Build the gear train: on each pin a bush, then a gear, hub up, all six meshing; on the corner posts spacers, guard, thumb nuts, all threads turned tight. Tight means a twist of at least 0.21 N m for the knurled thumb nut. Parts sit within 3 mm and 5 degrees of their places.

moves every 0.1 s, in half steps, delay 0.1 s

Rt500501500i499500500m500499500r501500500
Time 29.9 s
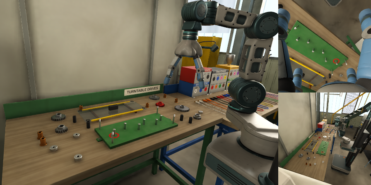C517 R551536425500600500414500450160t500407658i593500658m500593658r407500658e619480428

R505500506500504500500t500512500i488500500m500488500r512500500
R514500515500508500500
R531500532500518500500t500511500i489500500m500489500r511500500
R549500552500528500500t500510499i490500499m500490499r510500499
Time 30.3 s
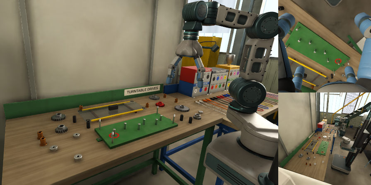C517 R552536427500600500412500453146t500418658i583500658m500583658r417500658e620480428

R562500565500534500500t500511500i489500500m500489500r510500500
R569498573500538500500t500511500i489500500m500489500r511500500
R570498574500540500500t500512500i489500500m500489500r511500500
R570498574501540498500t500511500i489500500m500489500r511500500
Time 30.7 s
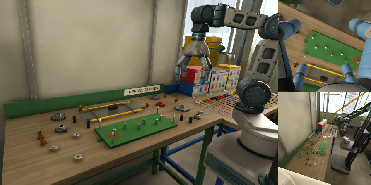C517 R565537441500600500403500477122t500430658i571500658m500571658r428500658e631480425

R569498573501540498500t500511500i489500500m500489500r511500500
R569498573501540498500t500512500i489500500m500489500r511500500
R567496572500540500500t500512500i489500500m500489500r511500500
R567494569500538500500t500512500i489500500m500488500r511500500
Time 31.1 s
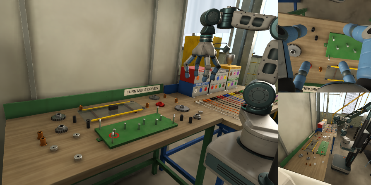C517 R579537456500600500400500506096t500444658i559500658m500559658r441500658e638480421

R553494557501530498500t500512500i488500500m500488500r512500500
R535494537501520498500t500512500i488500500m500488500r512500500
R518494520501512498500t500513500i487500500m500487500r513500500
R507496507t500513500i487500500m500487500r513500500
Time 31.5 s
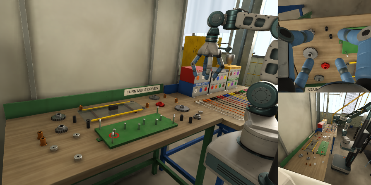C517 R589537467500600500403500525067t500459658i546500658m500546658r454500658e640480421

Rt500506500i487500500m500487500r513500500
Rt500506500i488500500m500492500r512500500
Ri494500499m500494499r506500499
Rt500503499i497500499r503500499
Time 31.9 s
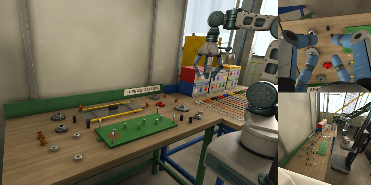C517 R590537467500600500403500526044t500469658i531500658m500532658r468500658e640480421

Rt500501500i498500500m500496500r502500500
Rr502500500 B500500503
Ri499500500m500498500 B500500510
B500500521
R498500499 B500500531
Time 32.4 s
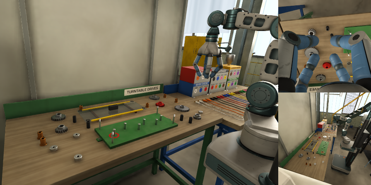C517 R589536467500600500403500525039t500471658i529500658m500529658r471500658e640480421

B500500541
B500500549
B500500557
R498500499 B500500563
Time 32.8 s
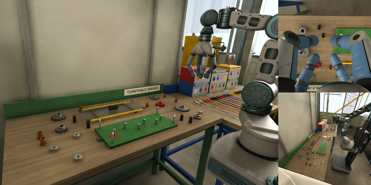C517 R578536462500600500401500513038t500471658i529500657m500528657r471500657e634480422

B500500569
B500500574
B500500578
B500500580
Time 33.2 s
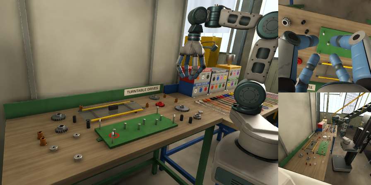C517 R561537450500600500400500493038t500471658i529500657m500528657r471500657e624480422

B500500581
B500500581
B500500579
B500500576
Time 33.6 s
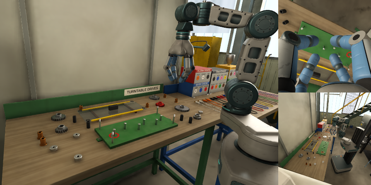C517 R544537431501600500405500469038t500471658i529500657m500528657r471500657e612480420

B500500572
B500500566
B500500559
B500500552
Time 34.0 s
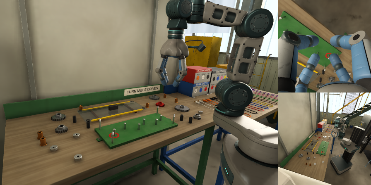C517 R533536412501600500414501449038t500471658i529500657m500528657r471500657e602480416

B500500544
B500500535
B500500525
R500500503 B500500515
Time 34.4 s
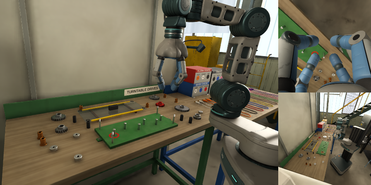C517 R529536399500600500422501438038t500471658i529500657m500528657r471500657e596480412

B502500506
B511500500
B526500499
B540500499
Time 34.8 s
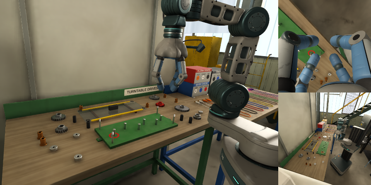C517 R527536396500600500424500436038t500471658i529500657m500528657r471500657e594480411

B546500499
B543500499
B533500499
B517500500
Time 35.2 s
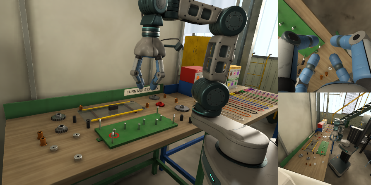C517 R508537398501600500423501436038t500471658i529500657m500528657r471500657e576480413

hold
hold
hold
hold
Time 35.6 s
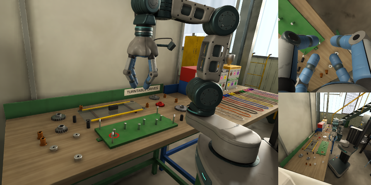C517 R505536399500600500423500436038t500471658i529500657m500528657r471500657e571480413

hold
hold
B500500498
B502500492
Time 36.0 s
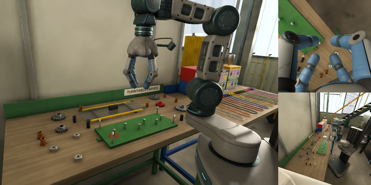C517 R504536399500600500423500436038t500471658i529500657m500528657r471500657e572480413

B505500482
B508500470
B510500459
R500500503 B513499450
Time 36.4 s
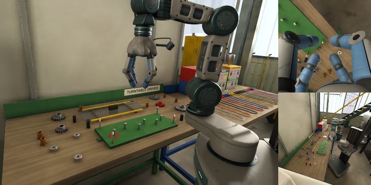C517 R504536403500600500420500439038t500471658i529500657m500528657r471500657e571480415

B515499442
B517499436
B518499431
B519499426
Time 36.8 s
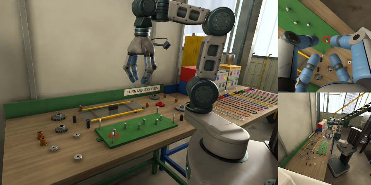C517 R504536421500600500411500454038t500471658i529500657m500528657r471500657e573480420

B520498422
B521498420
B521498421
B520498424
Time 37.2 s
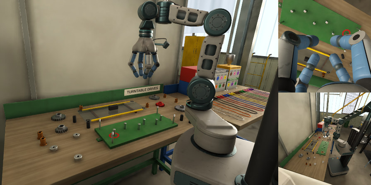C517 R509536445500600500403500476038t500471658i529500657m500528657r471500657e575480428

B519498426
B518499431
B517499437
B515499443
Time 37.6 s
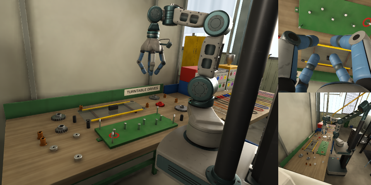C517 R518536466500600500400500498038t500471658i529500657m500528657r471500657e580480434

B513499450
B511499460
B508499470
R498500499 B505499481
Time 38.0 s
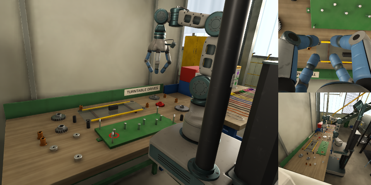C517 R527536479500600500401500514038t500471658i529500657m500528657r471500657e583480438

B502500491
hold
hold
hold
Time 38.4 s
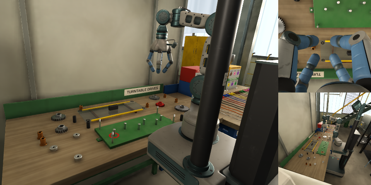C517 R530537481500600500401500517038t500471658i529500657m500528657r471500657e584480439

hold
R498506510e485504480
R495512521e459512457
R492518526500500500500e438514449
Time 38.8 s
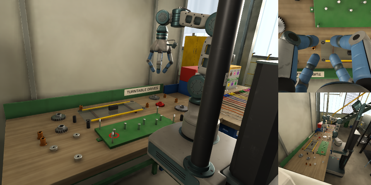C517 R530538483500600500401500517038t500471658i529500657m500528657r471500657e583480438

R491522533e439508472
R495524543e452498503
R491532555
R485548573
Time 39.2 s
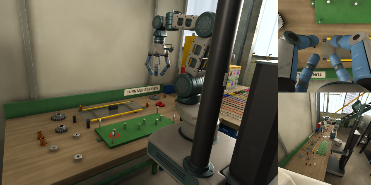C517 R528543490500600499401500517038t500471658i529500657m500528657r471500657e572482433

R482560588
R479566595
R480570594
R482578588
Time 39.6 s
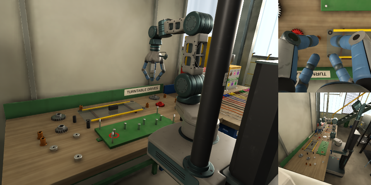C517 R524555508500600499401501517038t500471658i529500657m500528657r471500657e563480446

R486588578
R489598561
R492606543
R496608524
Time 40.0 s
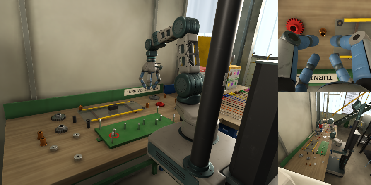C517 R521574522500600499401501517038t500471658i529500657m500528657r471500657e554483462

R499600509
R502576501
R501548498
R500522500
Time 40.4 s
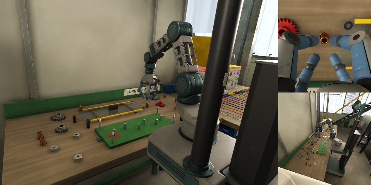C517 R521592524500600499401500517038t500471658i529500657m500528657r471500657e550487471

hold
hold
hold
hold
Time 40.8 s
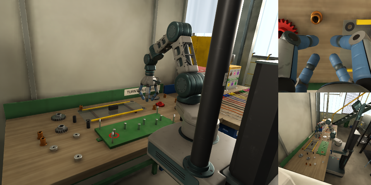C517 R521594524500600500401500517038t500471658i529500657m500528657r471500657e549488472

R509500491
R521500483
R538500470
R550500464
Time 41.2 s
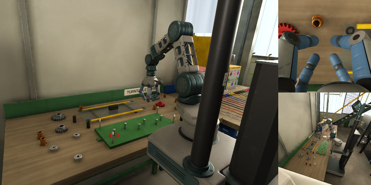C517 R524594522500600500401500517038t500471658i529500657m500528657r471500657e551487471

R543500469
R531500477500498500500
R512500489
R503500495500500500500
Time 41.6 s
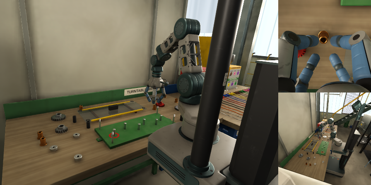C517 R531594517500600500401500516038t500471658i529500657m500528657r471500657e557484466

hold
R500500500
hold
R501506498t500506500i495500500m500495500r505500500
R503516500
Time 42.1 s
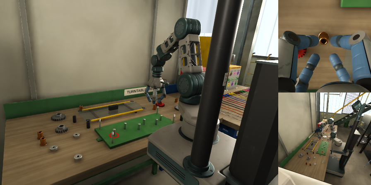C517 R532594516500600500401500517038t500471658i529500657m500528657r472500657e557484465

R504528498t500506500r505500500
R507538497t500502499m500498499r502500499
R505538496t500506497i492500497m500492497r508500497
R504532498t500501500i498500500m500498500r502500500
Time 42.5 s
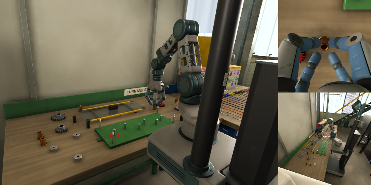C517 R533600516500600500401500517027t500478657i524500657m500523657r477500657e556485468

R500520500
hold
hold
hold
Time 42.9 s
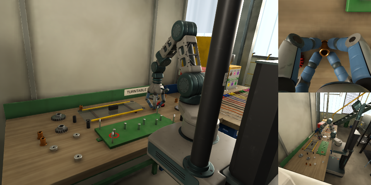C517 R533604516500600500401500517024t500478658i522500657m500521657r479500657e555487470

Rt500506500i496500500m500496500r504500500
hold
Rt500506500i495500500m500496500r505500500
Ri495500500m500495500r505500500
Rt500502499i499500500m500499500r501500500
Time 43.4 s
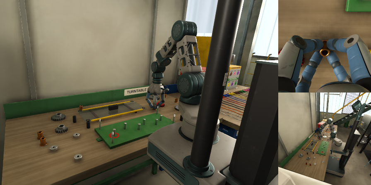C517 R533604516500600500401500517017t500483658i518500658m500519658r482500658e555487470

Rt500506497i493500496m500492496r507500496
Rt500511494i486500492m500486492r514500492
Rt500513493i482500490m500481490r518500490
Rm500482490
hold
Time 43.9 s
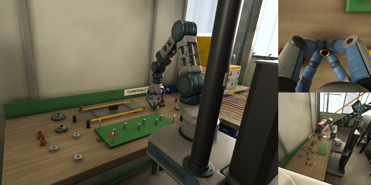C517 R533604516500600500401500517014t500485657i517500657m500518657r484500657e555487470

Rr516500491
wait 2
R500488500
R500470500
R500444497
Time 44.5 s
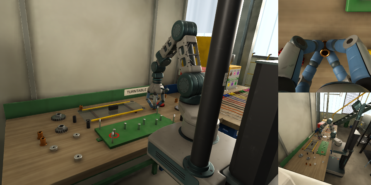C517 R533603516500600500401500517014t500485657i517500657m500517657r484500657e555486470

R499424492
R490420469
R481430440
R474454416
